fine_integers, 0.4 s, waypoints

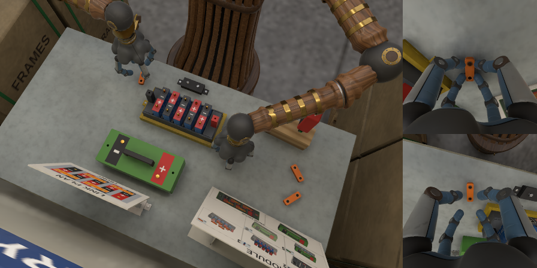R 484 -144 907, 0 0 -100, 54 84 0, 53, tips 0 -36 179, 36 0 179, 0 37 179, -36 0 179. L 647 304 838, 0 0 -100, -18 98 0, 33, tips 0 26 178, 26 -1 178, 1 -26 179, -26 1 179. Base. Camera 941 303 1897, -29 -12 -95, -38 92 0
48411,-14398,90661,8865,30133,7,5344,0,-3643,17905,3643,1,17870,16,3661,17898,-3621,3,17860,64721,30393,83784,-2824,31245,-10,3272,0,2646,17847,2649,-70,17843,100,-2586,17857,-2609,64,17862,0,0,0

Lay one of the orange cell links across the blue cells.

48402,-14374,90629,8874,30097,-35,5332,0,-3652,17905,3642,1,17882,16,3630,17854,-3655,3,17873,64721,30383,84533,-2813,31282,-15,1772,0,2173,17588,1847,-22,17482,-98,-1836,17512,-1877,-29,17518,4,10,3
